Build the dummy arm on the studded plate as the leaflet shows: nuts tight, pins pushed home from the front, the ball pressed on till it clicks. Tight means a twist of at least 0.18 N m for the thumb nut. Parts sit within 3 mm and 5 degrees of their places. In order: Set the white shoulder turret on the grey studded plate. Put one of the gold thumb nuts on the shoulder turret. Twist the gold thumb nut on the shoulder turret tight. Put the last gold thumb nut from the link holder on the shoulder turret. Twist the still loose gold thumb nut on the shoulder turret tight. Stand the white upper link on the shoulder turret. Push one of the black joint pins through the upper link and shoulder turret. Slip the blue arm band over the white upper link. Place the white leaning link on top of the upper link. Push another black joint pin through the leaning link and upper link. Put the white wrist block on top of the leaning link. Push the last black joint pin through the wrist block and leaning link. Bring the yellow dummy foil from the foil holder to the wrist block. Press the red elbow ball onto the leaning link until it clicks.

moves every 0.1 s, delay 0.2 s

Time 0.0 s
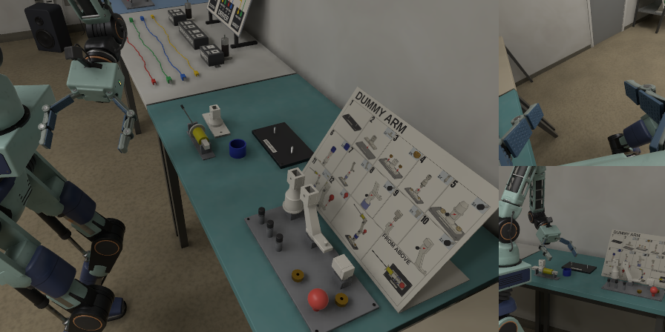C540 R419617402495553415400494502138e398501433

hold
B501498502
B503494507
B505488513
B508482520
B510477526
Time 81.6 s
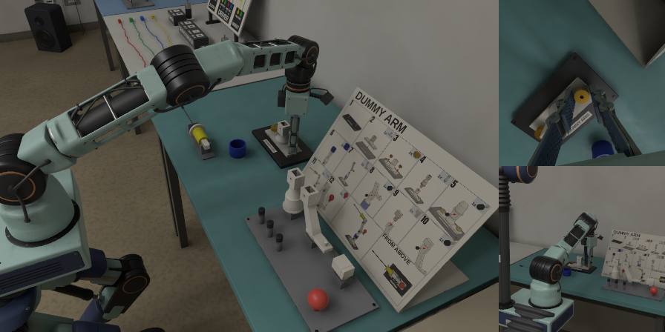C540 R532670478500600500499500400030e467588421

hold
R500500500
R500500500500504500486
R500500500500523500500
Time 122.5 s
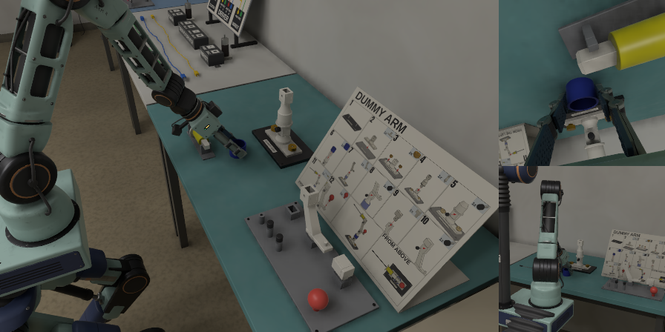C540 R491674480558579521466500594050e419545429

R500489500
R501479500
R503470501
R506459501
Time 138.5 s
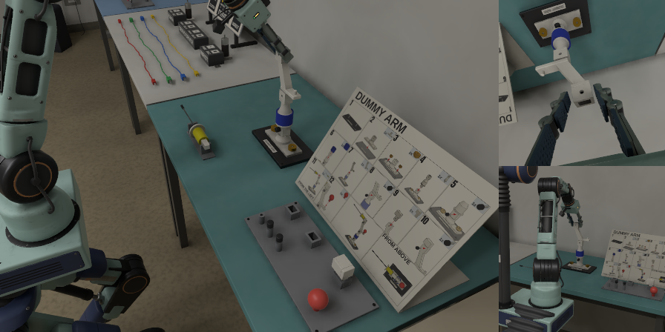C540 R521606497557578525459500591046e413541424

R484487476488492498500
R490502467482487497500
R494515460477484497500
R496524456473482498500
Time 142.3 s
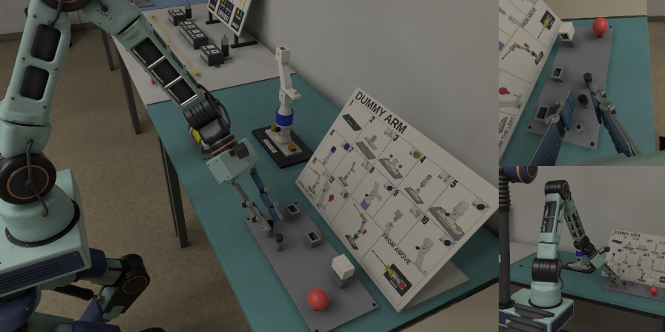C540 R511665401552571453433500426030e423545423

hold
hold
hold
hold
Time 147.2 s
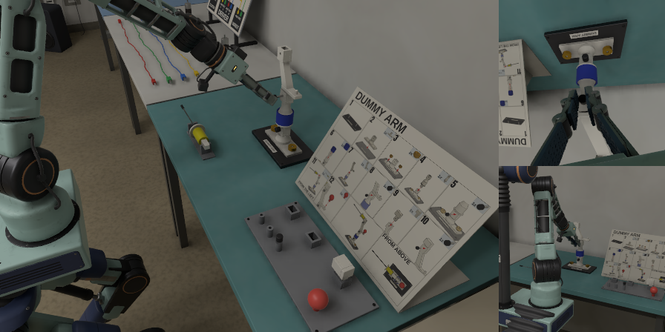C540 R513636485570570516460520589014e406541427

R511500505
R514500506
R512500505
R507500503
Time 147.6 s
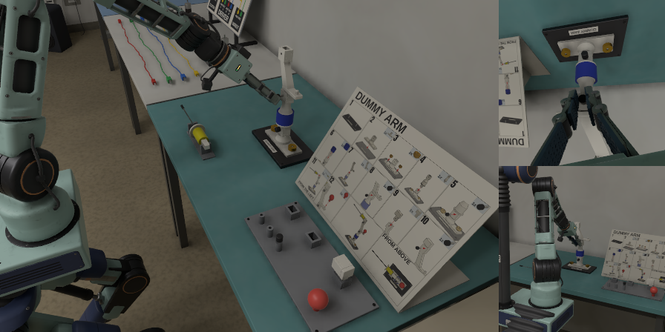C540 R516636487570570516460520589014e408542428

hold
hold
hold
R501500501500500500514
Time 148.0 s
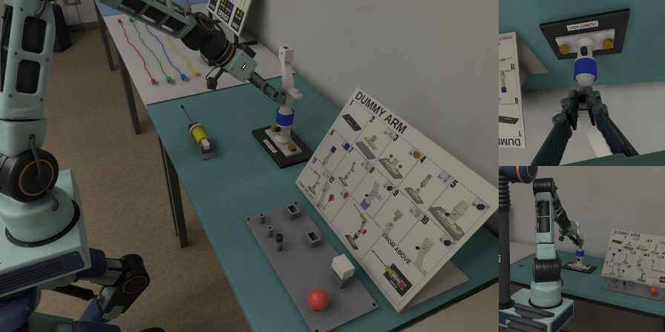C540 R519636488570570516460521589014e410543429

R501500501500500500513
hold
hold
R500501500
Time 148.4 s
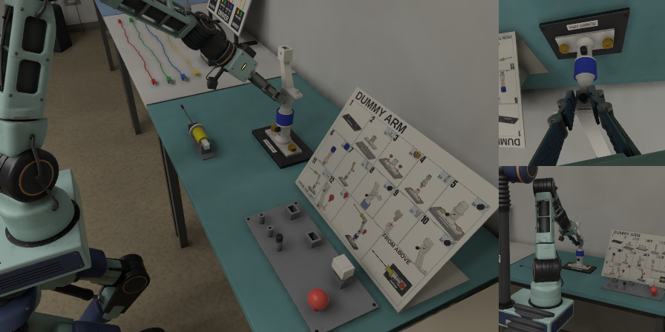C540 R519636488570570516460520589028e410543429

hold
hold
R496496499
R490490497
R484482492
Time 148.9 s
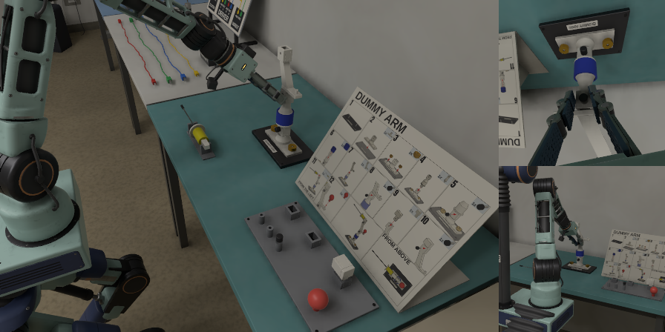C540 R519636488570570516460521589028e410543429

R482477487500500500525
R489479476501500501500
R498484464501500502500
R507492454501500502500
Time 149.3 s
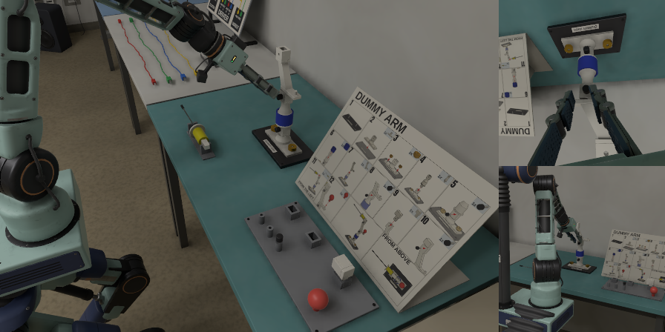C540 R512628484570570516459520589034e406539422

R511498450502500502500
R513504449502501502500
R513506449502501502500
R513508449502500502500
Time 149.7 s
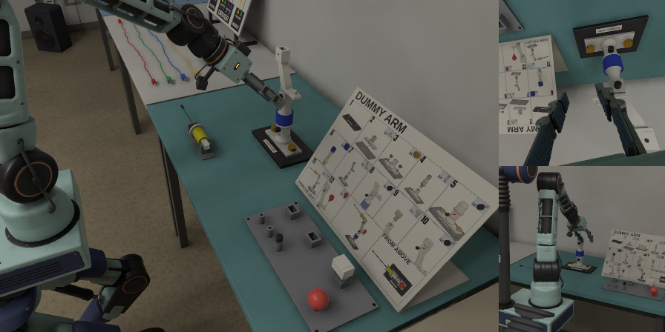C540 R516625464568571518459517590053e402535409

R513509449502500502500
R513509451501500502500
R512509452501500502500
R512511452501500502500
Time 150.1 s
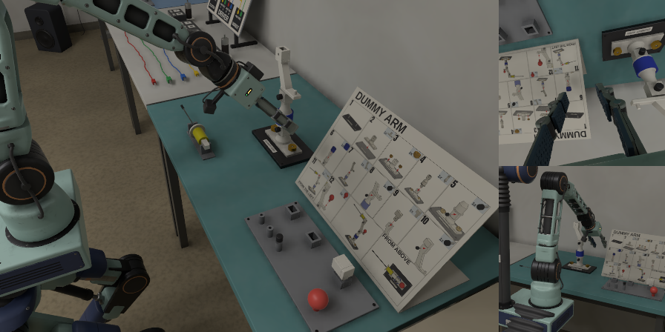C540 R521629442566572520459513590053e403534402

R512513449502500502500
R513513449502500502500
R513513448502500502500
R513514450502500502500
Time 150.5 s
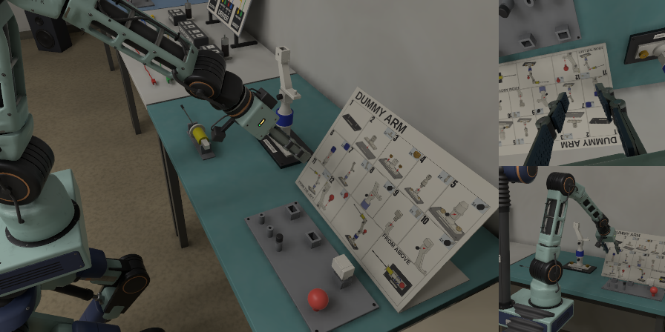C540 R526633421564574522459509591053e407535396

R513515449501501502500
R512517450501500502500
R512518450502500502500
R512519449
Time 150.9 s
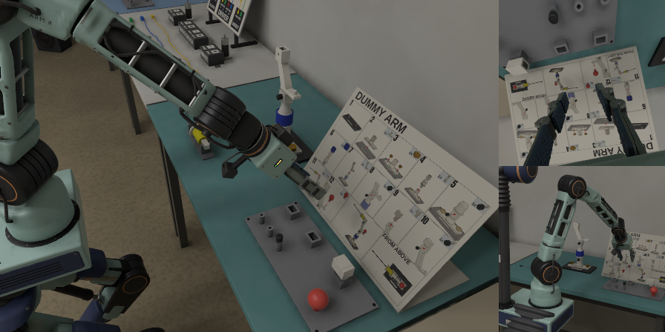C540 R532640399561575523459505591053e415537389

R512521451501501502500
R511523455501501502500
R510525459501501501500
R507521470501500500500
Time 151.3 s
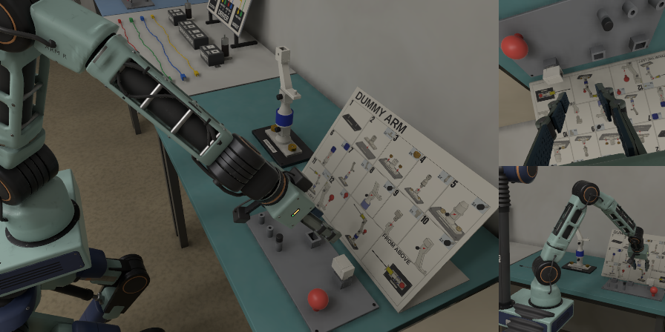C540 R537648378559577525459501591053e426542379

R505515481501500500500
R503507491
hold
hold
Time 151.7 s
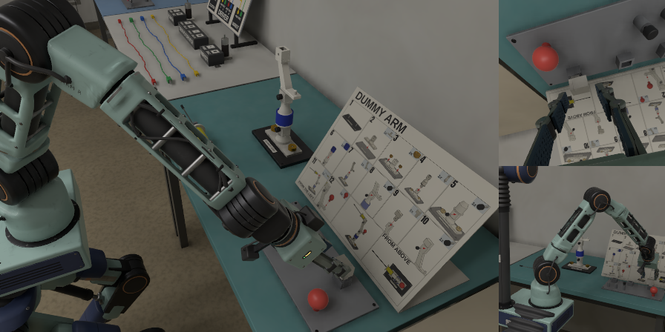C540 R540657366558577527459499591053e434548370

hold
R504506502
R509512504500500501500
R513517505
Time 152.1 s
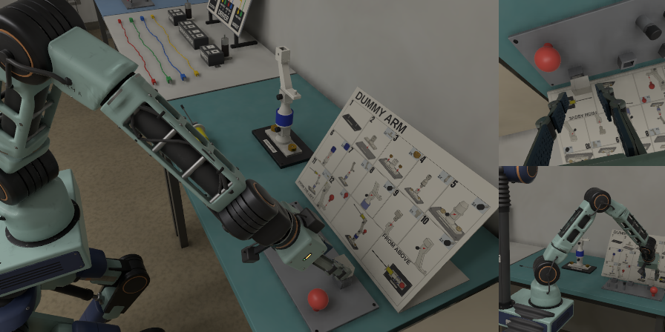C540 R541657366559577527459500591053e434549370

R514517505
R510514505
R506509503
R503503502
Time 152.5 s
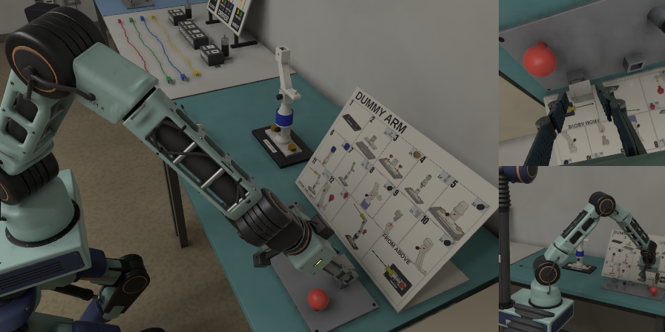C540 R546664368557577527459499591053e440553369

R501501501
hold
R500500499500500500475
R500500500
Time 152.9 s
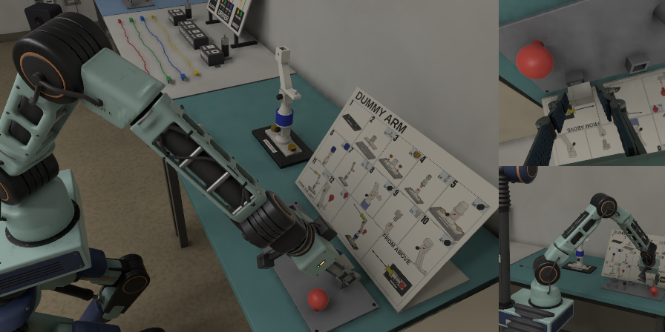C540 R547665369558577527459499591053e442555368

hold
hold
hold
hold
